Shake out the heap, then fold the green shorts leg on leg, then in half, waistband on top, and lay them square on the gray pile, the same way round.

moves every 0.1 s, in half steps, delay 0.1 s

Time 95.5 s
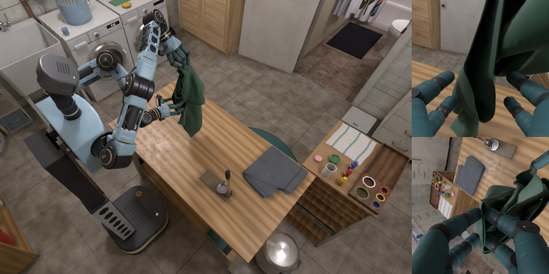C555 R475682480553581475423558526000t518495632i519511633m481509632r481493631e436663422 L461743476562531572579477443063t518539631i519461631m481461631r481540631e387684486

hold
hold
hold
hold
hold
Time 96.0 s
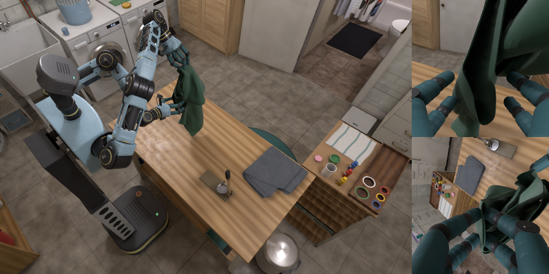C555 R475682480553581475423558526000t518495632i519511633m481509632r481493631e436663422 L461744477562531572579476443063t518539631i519461631m481461631r481540631e387685487

hold
hold
hold
hold
hold
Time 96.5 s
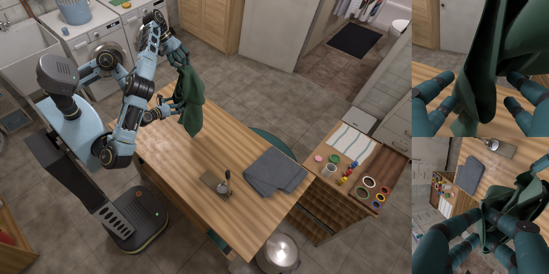C555 R475682480553581475423558526000t518495632i519511633m481509632r481493631e436663422 L461744477562531572579476443063t518539631i519461631m481461631r481540631e387684487

hold
hold
hold
hold
hold
hold
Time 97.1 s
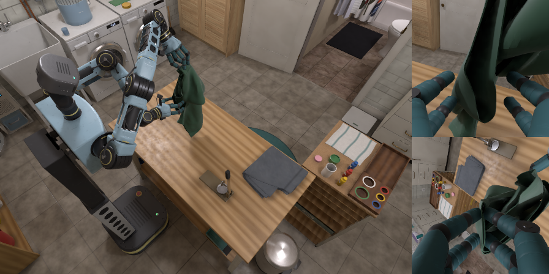C555 R475682480553581475423558526000t518495632i519511633m481509632r481493631e436663422 L461744477562531572579476443063t518539631i519461631m481461631r481540631e387684487

hold
hold
hold
hold
hold
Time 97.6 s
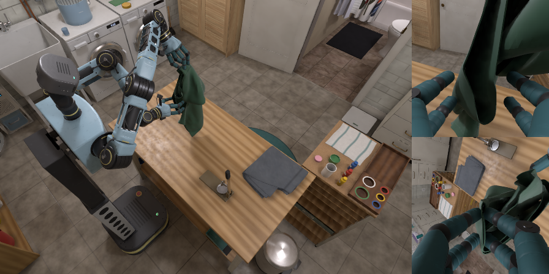C555 R475682480553581475423558526000t518495632i519511633m481509632r481493631e436663422 L461744477562531572579476443063t518539631i519461631m481461631r481540631e387684487

hold
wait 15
Lt500498500i500503500m500502500r500497500
Lt500495500i500505500m500505500r500495500
Li500505500r500495500
Lt500495500i500505500m500505500r500495500
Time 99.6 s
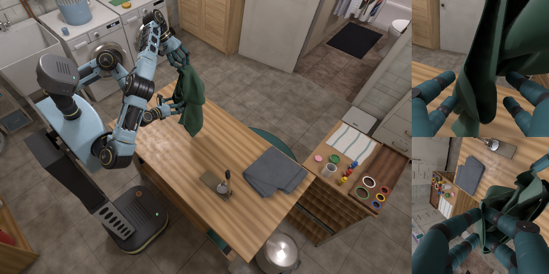C555 R475682480553581475423558526000t518495632i519511633m481509632r481493631e436663422 L461744477562531572579476443057t518536631i519464631m481463631r481537631e387684487

Lt500495500i500505500m500505500r500495500
Lt500495500i500505500m500505500r500495500
Lt500495500i500505500m500505500r500495500
Lt500495500i500505500m500505500r500495500
Lt500495500i500505500m500505500r500495500
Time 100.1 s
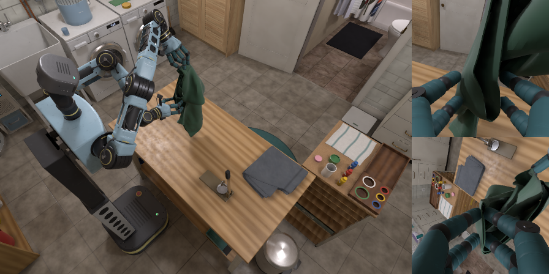C555 R475682480553581475423558526000t518495632i519511633m481509632r481493631e436663422 L461744477562531572579476443044t518530631i519470631m481469631r481531631e387684487

Lt500494500i500505500m500505500r500495500
Lt500494500i500505500m500505500r500495500
Lt500494500i500505500m500505500r500495500
Lt500494500i500505500m500505500r500495500
Lt500494500i500505500m500505500r500495500
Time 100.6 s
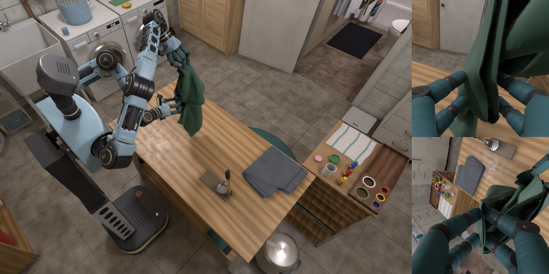C555 R475682480553581475423558526000t518495632i519511633m481509632r481493631e436663422 L461744477562531572579476443028t518521631i519477631m481476631r481524631e387684487

Lt500494500i500505500m500505500r500495500
Lt500494500i500505500m500505500r500495500
Lt500494500i500505500m500505500r500495500
Lt500494500i500505500m500505500r500495500
Lt500494500i500505500m500505500r500495500
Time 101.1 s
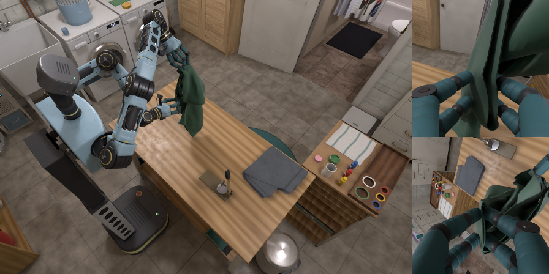C555 R475682480553581475423558526000t518495632i519511633m481509632r481493631e436663422 L461744477562531572579476443010t518511631i519484631m481484631r481516631e387684487

Lt500494500i500505500m500505500r500495500
Lt500494500i500505500m500505500r500495500
Lt500494500i500505500m500505500r500495500
Li500507499m500505500r500495500
Lt500497499i500506499m500506500r500495500
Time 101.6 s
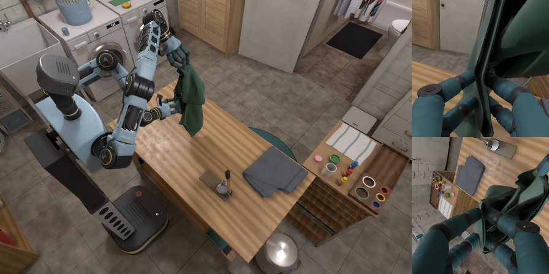C555 R475682480553581475423558526000t518495632i519511633m481509632r481493631e436663422 L461744477562531572579476443002t518505633i519487633m481490631r481509631e387684487

Li500503498m500506499r500494499
Lm500508499r500493499
Li500503498m500506498r500495499
Lt500489495i500516494m500515493r500487494
Lt500481489i500529485m500528483r500473484
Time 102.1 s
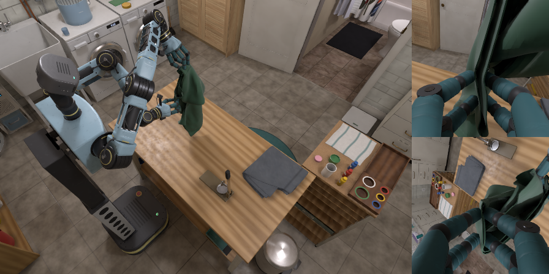C555 R475682480553581475423558526000t518495632i519511633m481509632r481493631e436663422 L461744477562531572579476443002t518504632i519486632m481491633r481509633e387684487

Lt500473482i500540474m500538472r500463472
Li500540473m500538471r500463472
hold
hold
hold
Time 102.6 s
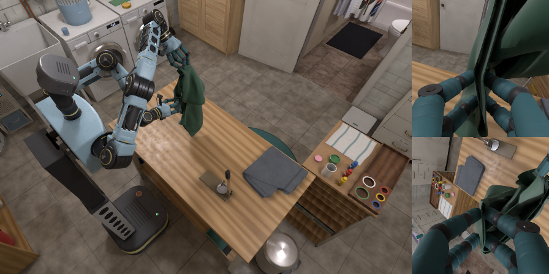C555 R475682480553581475423558526000t518495632i519511633m481509632r481493631e436663422 L461744477562531572579476443000t518504632i519488632m481492633r481508632e387684487

hold
hold
hold
hold
hold
hold
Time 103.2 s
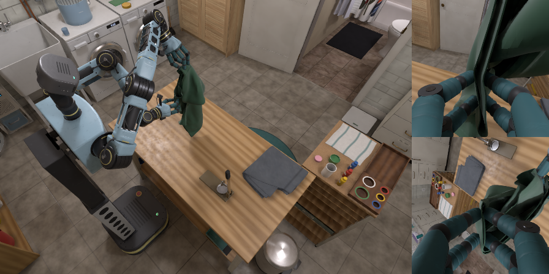C555 R475682480553581475423558526000t518495632i519511633m481509632r481493631e436663422 L461744477562531572579476443000t518504632i519488632m481492633r481508632e387684487

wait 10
R496498495500498500500 L494498501501502502500
L491498504502504504500
R495498494500494500500 L486498508505508506500
R494500492500492500500 L483498512506510508500
R493500490502488499500 L479498516507514510500
R493500490502486499500e515478471 L473498519508518512500
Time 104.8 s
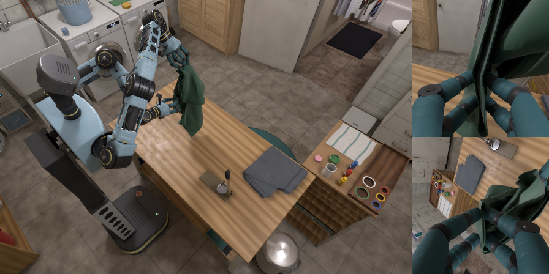C555 R475682480554581476423559524000t518495632i519511633m481509632r481493631e437662420 L460744479564531571577480439000t518504632i519488632m481492633r481508632e385683488

R493500490501484502500e515478469 L469496523509520516500
R492500488501482502500e516480468 L466494526510524517500
R492502488501480502500e518482468 L463494530511524519500
R492502488500480500500e520484467 L463494530511526519500
R494502487500480500500e519486469 L465494529512526521500
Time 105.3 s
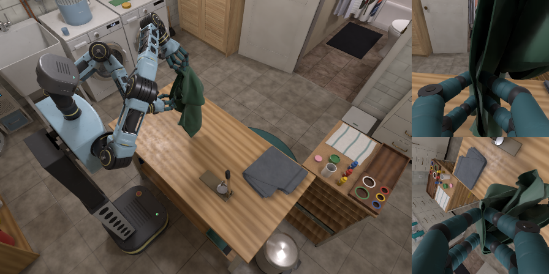C555 R474683478556581483420558514000t519495632i519511633m481509632r481493631e442656412 L454743484571535562567493426000t519504632i519488632m481492633r481508632e376675496

R494502487501480502500e519488469 L465492529512526521500
R494502487501480502500 L467492528512526521500
R494502487501480502500 L466492526511526519500
R494500487501480502500 L466490526511526519500e441464516
R494500487501480502500 L468490526513524518500e441464516
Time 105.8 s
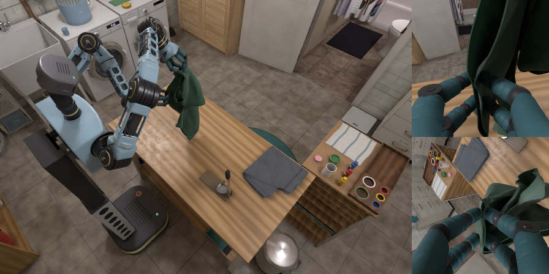C555 R474684476558581491419558502000t519495632i519511633m481509632r481493631e445654404 L447742490576540551552509415000t519504632i519488632m481492633r481508632e364668502

R494502487501480502500 L469490527514524520500
R494502487501480502500 L470488525514524520500e437480520
R495502489500480500500 L470486525514522522500e432486524
R495500489500480500500 L470480525515520524500e430492525
R495500489500480500500 L470476527515520524500e429494523
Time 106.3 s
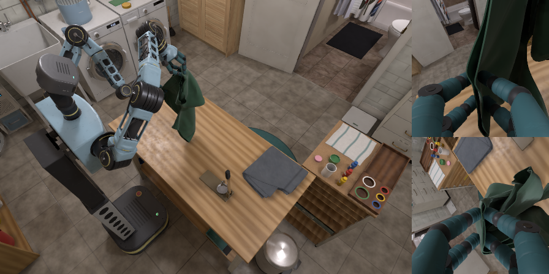C555 R473685474558582499418557492000t519495632i519511633m481509632r481493631e448653399 L442740495578546543537522409000t519504632i519488632m481492633r481508632e353663505

R495500489501480502500 L470470527517520523500e427492518
R495502489499480503500 L472466526517520523500e429490513
R498502490499480503500 L471462524517520523500e430490505
R498502490500480500500 L473458523517520523500e432488500
R498502490500478500500 L473454523517520523500e435488497
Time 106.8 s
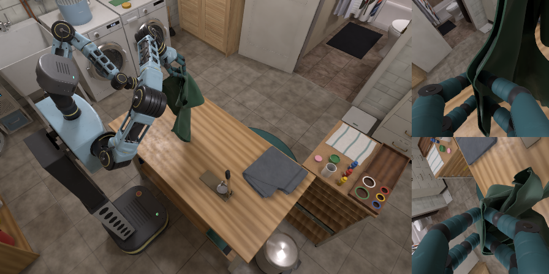C555 R473685473557582507420557480000t519495632i519511633m481509632r481493631e451652394 L436735501575554538519537409000t519504632i519488632m481492633r481508632e338661508

R498500490500478500500 L475452522517520523500e439488492
R497500488501478502500 L475450522517520523500e446490492
R497500488501480502500 L477450522517520523500e450492492
R498502490501480502500 L478448519517520523500e456498496
R498502490500480500500 L481448517517520523500e464504499
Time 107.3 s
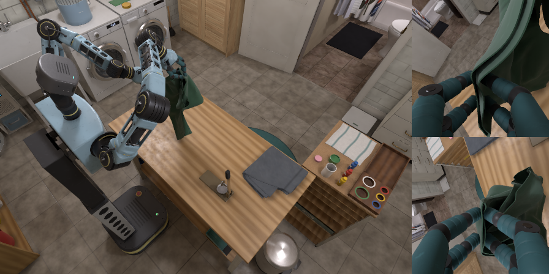C555 R473686472555582516424556468000t519495632i519511633m481509632r481493631e455653388 L431726506571562534499549413000t519504632i519488632m481492633r481508632e325659507

R498502490500480500500 L482448515516518526500e471508504
R497502488500480500500 L482448515516518526500e480510505
R497502488499480503500 L484448514515516528500e491510509
R496502486501480502500 L484444514515514528500e500510509
R498504486502480504500 L485442511515514528500e506510508
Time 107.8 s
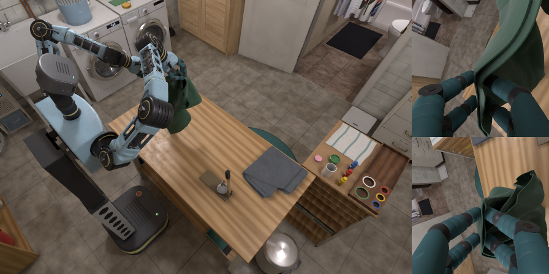C555 R472687470551583524429556457000t519495632i519511633m481509632r481493631e458654382 L427714510563571533477557421000t519504632i519488632m481492632r481508632e319661508

R498504486503480503500 L487440510515514528500e511506506
R498504486503480503500 L486438508515514528500e517496499
R495504485503480503500 L488436508516514530500
R495504485503480503500 L488434508515514528500
R495504485502482504500 L489438505514512526500
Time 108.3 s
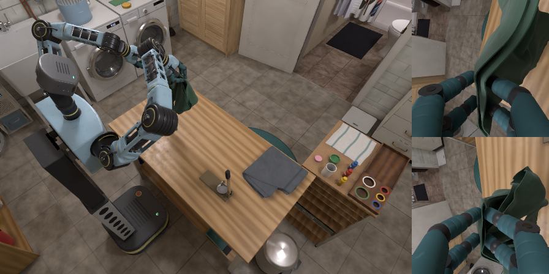C555 R472688469546583531435556449000t519495632i519511633m481509632r481493631e461657377 L424704512552578535460558429000t519504632i519488632m481492632r481508632e320661508

R496504486502482504500 L491442504513510523500
R497504488502486504500 L493450503512508521500
R495504489501488502500 L495458502510508517500
R496502491501490502500 L496466500508506512500
R497500493 L496474500506504508500
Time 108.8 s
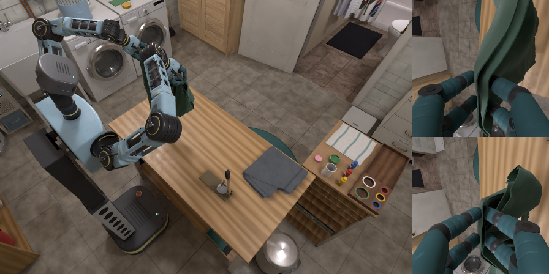C555 R471689466540583538440555442000t519495632i519511633m481509632r481493631e465660372 L423692514540583538444555438000t519504632i519488632m481492632r481508632e325656505

L496484500504502505500
L496492500503502503500
hold
hold
hold
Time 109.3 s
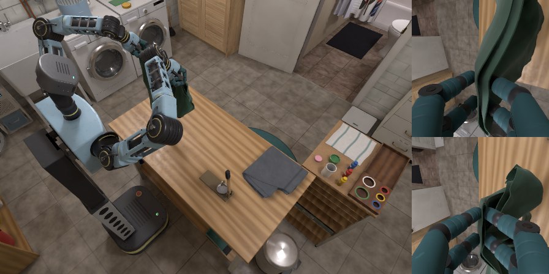C555 R471689466539584539441555441000t519495632i519511633m481509632r481493631e465660371 L422690514538583539441555441000t519504632i519488632m481492632r481508632e326656504

hold
hold
R497498499
R496498500
hold
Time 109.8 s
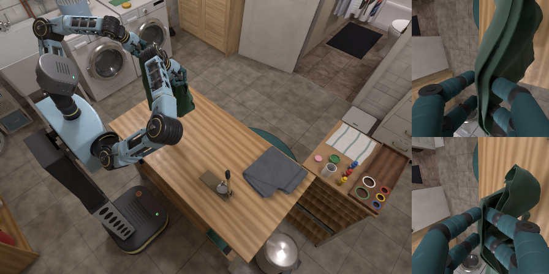C555 R471689466539584539441555441000t519495632i519511633m481509632r481493631e465660371 L422690514539583539441555441000t519504632i519488632m481492632r481508632e326656504

R496498500
hold
hold
hold
hold
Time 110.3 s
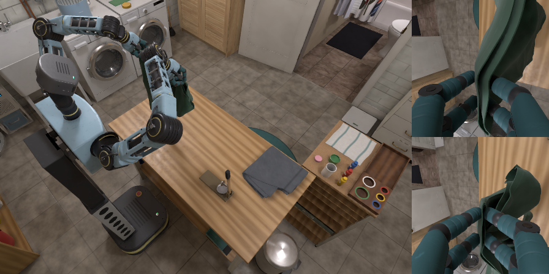C555 R471689466539584539441555441000t519495632i519511633m481509632r481493631e465660372 L422690514539583539441555441000t519504632i519488632m481492632r481508632e326656504

hold
hold
hold
hold
hold
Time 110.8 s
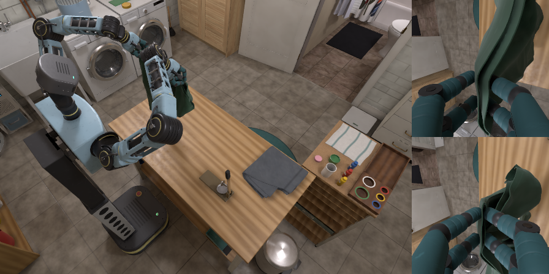C555 R471689466539584539441555441000t519495632i519511633m481509632r481493631e465660372 L422690514539583539441555441000t519504632i519488632m481492632r481508632e326656504

hold
hold
hold
hold
hold
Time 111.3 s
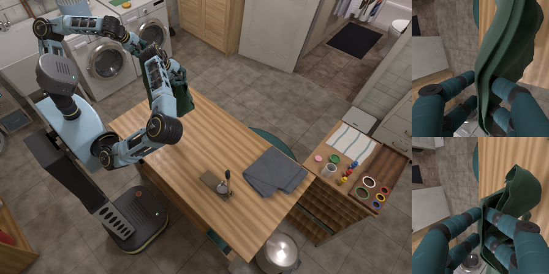C555 R471689466539584539441555441000t519495632i519511633m481509632r481493631e465660372 L422690514539583539441555441000t519504632i519488632m481492632r481508632e326656504

hold
hold
hold
hold
hold
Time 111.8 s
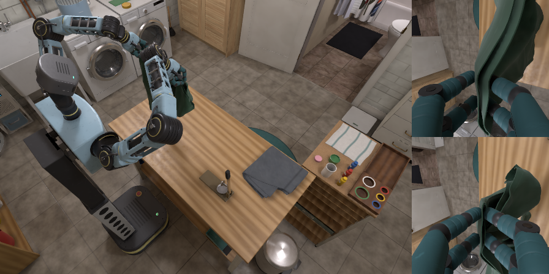C555 R471689466539584539441555441000t519495632i519511633m481509632r481493631e465660372 L422690514539583539441555441000t519504632i519488632m481492632r481508632e326656504

hold
hold
hold
hold
hold
hold
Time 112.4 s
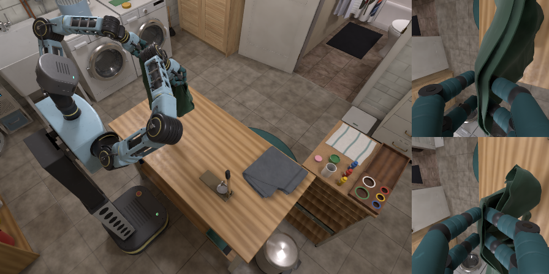C555 R471689466539584539441555441000t519495632i519511633m481509632r481493631e465660372 L422690514539583539441555441000t519504632i519488632m481492632r481508632e326656504

hold
hold
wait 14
R481548473e508512474 L473546479e478508505
R464594450e517526455 L452592462
R449626435e522534446 L437626448e454540530
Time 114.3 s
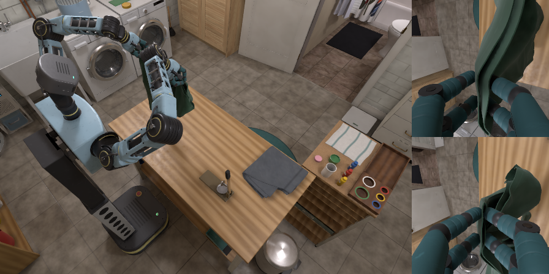C555 R471691466539584539441555441000t519495632i519511633m481509632r481493631e465660371 L422691514539583539441555441000t519504632i519488632m481492632r481508632e325656504

R450604444e517530459 L444604449e468538530
R491480489e497496497 L488480492e500510509
R541338541e472458544 L539338542e545468478
R566264567e453438576 L566264569e576448459
R561280562e450442584 L564280563e588450456
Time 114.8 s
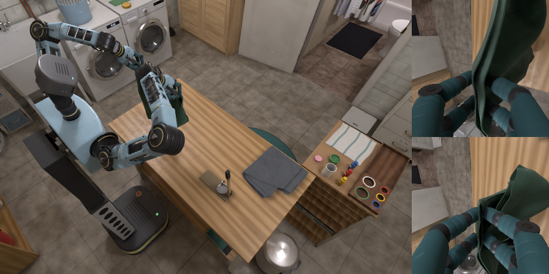C555 R466698460540583539441555441000t519495632i519511633m481509632r481493631e466662366 L416698510539583540442556441000t520504632i519488632m481492632r481508632e321659507

R546324549502498499500e451454581 L548324548e586462457
R538346540e448462585 L540348539e589468453
R534354537e438468596 L536356536e600474446
R533362533e426474613 L535364534e617480434
R516432517e463488559 L516432517
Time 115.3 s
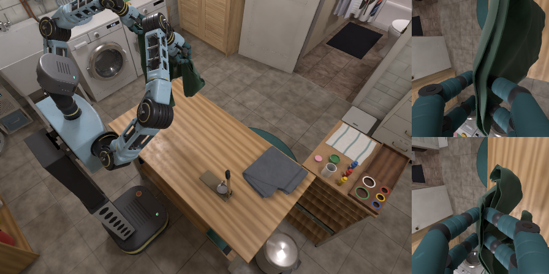C555 R478660471538584538441554440000t519495632i519511633m481509632r481493631e456652384 L427660521538584538441554440000t520504632i519488632m481492632r481508632e339651497

R493518494e512504483 L494518492
R472592471e554520421 L472592471
R459624457e562528404 L458622455
R454634451e556534411 L452632452
R451646450e550540420 L450644448
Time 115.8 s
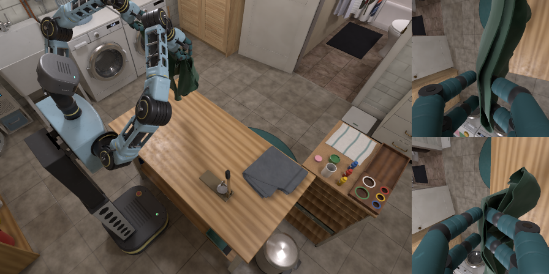C555 R477662471539583539442556441000t519495632i519511633m481509632r481493631e457653382 L427662521539583540442556441000t520504632i519488632m481492632r481508632e337651498

R439698438e552554417 L439698438
R426758424e555570418 L423756423
R447676445e535548447 L447676445
R497492497e500500504 L497492497
R545324546e466454560 L545324546
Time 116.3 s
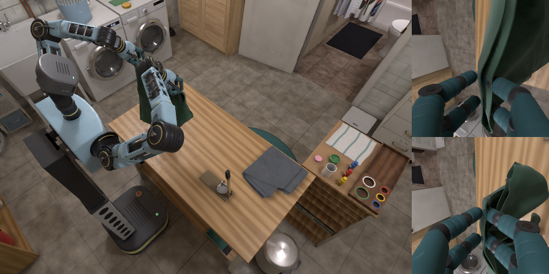C555 R466702459540582540442557441000t519495632i519511633m481509632r481493631e467663364 L415702509539583541442557441000t520503632i519488632m481492632r481508632e320660507

R559280561e453442585 L560280560
R552308556e450450589 L555308554
R543342546e449460587 L544342544
R538354540e443464592 L540354539
R536356536e429470609 L536358536
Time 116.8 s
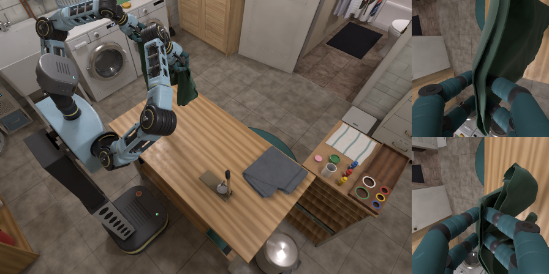C555 R477665470538584538441554440000t519495632i519511633m481509632r481493631e457653382 L426665520538584539441554440000t520503632i519488632m481492632r481508632e337651498

R522396523 L524400524
R500482500 L502482499
R479564479 L478564477
R464614464e563526406 L462614460
R455630454e557530408 L454630453
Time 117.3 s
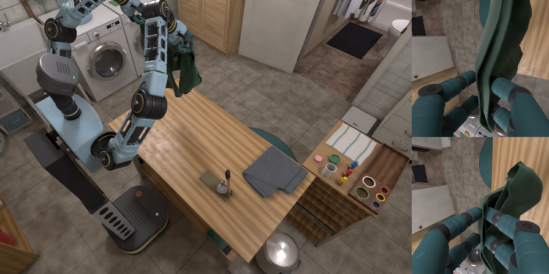C555 R479657473539583539441555441000t519495632i519511633m481509632r481493631e456653384 L428657523538583540441555441000t520503632i519488632m481492632r481508632e339651497

R454636453e549534419 L454636451
R446676443e551546418 L446674443
R430738428e553564414 L430734428
R431730430e545562429 L431728430
R475570474e513520481 L475570474
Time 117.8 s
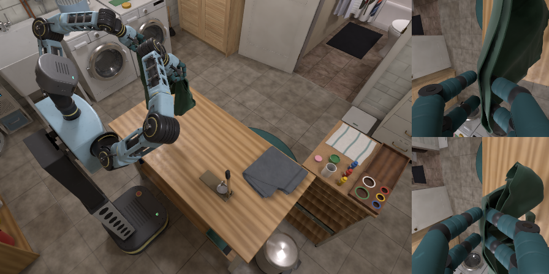C555 R469693462541582540442557442000t519495632i519511633m481509632r481493631e466662365 L418693512539582541442557441000t520503632i519488632m481492632r481508632e321659507

R528380529e477468541 L528380529m500537472
R558284559e456442577 L558284559
R555294558e452446588 L557294558
R546332549e451458586 L547334547
R541350541e446464588 L541352541
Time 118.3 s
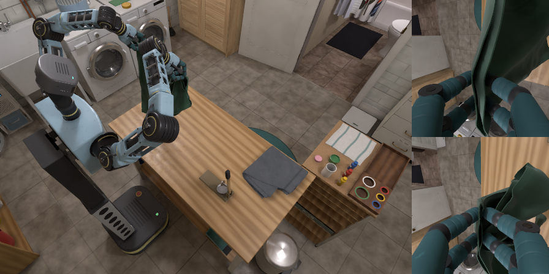C555 R473677466539584539441555440000t519495632i519511633m481509632r481493631e462657373 L422677516538584539441555440000t520503632i519488632m481492632r481508632e329654503

R537356538e434468602 L537356538
R529372531 L532374532
R509446511 L511448510
R488534488 L489534485
R470600468e558522414 L469600466
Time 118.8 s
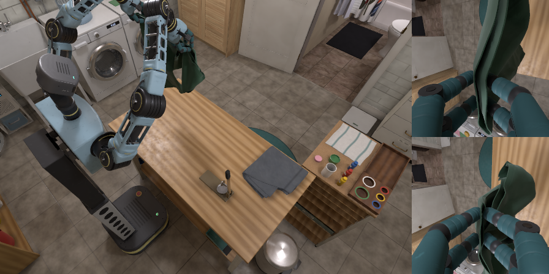C555 R480651474538584539441554440000t519495632i519511633m481509632r481493631e450651392 L430651524538584538441554440000t520503632i519488632m481492632r481508632e347649492

R459628457e559528403 L458626455
R454634453e551532413 L454632451e411526545
R450654448e550540420 L447654447e418532542
R437710434e554556416 L433710436e413546546
R424762420e553570419 L422760421e420558547
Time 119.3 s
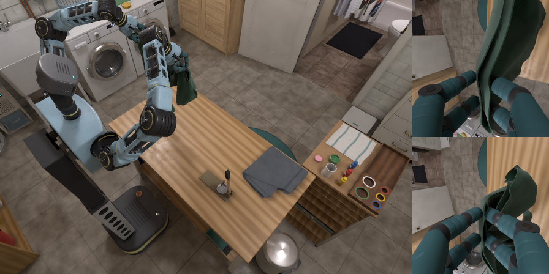C555 R473674467540583540442556441000t519495632i519510633m481509632r481493631e461656374 L423674517539583541442556441000t520503632i519488632m481492632r481508632e329654502

R445690446 L446688443
R486554489 L489554485
R528434529 L528434527
R546386549e481470546 L546388549
R538408540 L539408542
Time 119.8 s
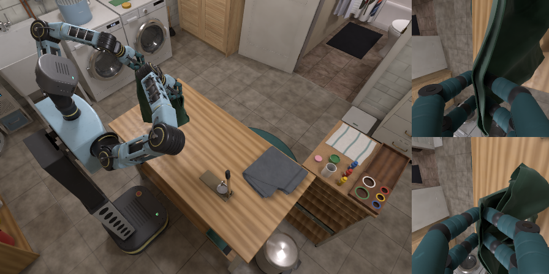C555 R467701460540583540442556441000t519495632i519510632m481509632r481493631e467663365 L416701510539583540442556441000t520503632i519488632m481492632r481508632e321660507

R522444523 L522446523
hold
hold
hold
hold
